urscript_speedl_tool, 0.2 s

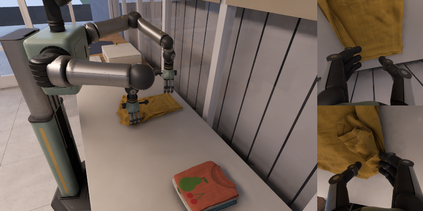R -152 724 952, -7 99 16, 39 17 -90, 42, tips 0 -30 145, 23 29 146, 0 29 147, -23 29 146. L 67 633 1161, 0 100 0, -8 0 100, 42, tips 0 31 145, 23 -29 146, 0 -29 146, -23 -29 146. Base. Camera 754, 0 55 83, 100 -1 0

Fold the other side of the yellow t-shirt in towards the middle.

speedl(in_tool([-0.005, -0.028, 0.003, 0.00, 0.00, 0.00]), a=5) # right
rq_move(169) # right
set_thumb([0.000, 0.000, 0.000]) # right
set_index([0.000, 0.000, 0.000]) # right
set_middle([0.000, 0.000, 0.000]) # right
set_ring([0.000, 0.000, 0.000]) # right
speedl(in_tool([0.000, 0.000, 0.000, 0.00, 0.00, 0.00]), a=5) # left
rq_move(170) # left
set_thumb([0.000, 0.000, 0.000]) # left
set_index([0.000, 0.000, 0.000]) # left
set_middle([0.000, 0.000, 0.000]) # left
set_ring([0.000, 0.000, 0.000]) # left
set_base([0.000, 0.000, 0.00])
